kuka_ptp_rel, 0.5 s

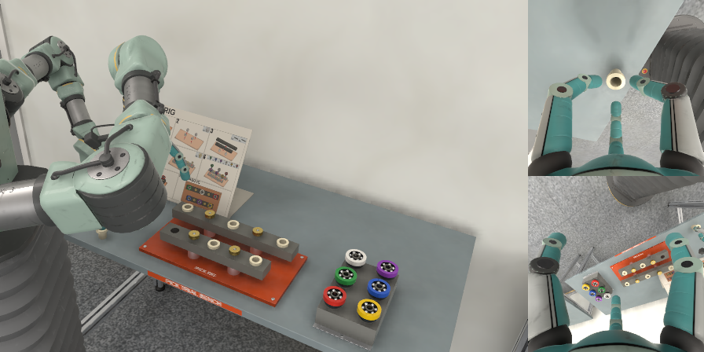R joints 104 11 -75 106 -118 128 143, 383 14 446, 0 0 -100, 0 100 0, 142, tips 0 -82 147, 71 41 147, -71 41 147. L joints 48 90 -105 132 -152 60 -25, 183 418 66, 0 0 -100, 38 -93 0, 47, tips 0 31 146, 27 -16 146, -27 -16 147. Torso joints 496. Base. Camera 512 -812 971, 10 85 -52, 100 -7 6

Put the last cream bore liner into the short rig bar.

R: PTP_REL {A1 0.00, A2 0.01, A3 0.03, A4 0.07, A5 0.01, A6 0.01, A7 0.06}
L: PTP_REL {A1 -2.32, A2 -3.00, A3 -0.86, A4 -3.53, A5 -2.13, A6 -2.88, A7 3.23}
L: GRIP(16.7)
L: SET_thumb({thumb_x 0.0, thumb_y -8.8, thumb_z -1.3})
L: SET_index({index_x -9.3, index_y 5.3, index_z -2.2})
L: SET_middle({middle_x 10.3, middle_y 5.8, middle_z -2.1})
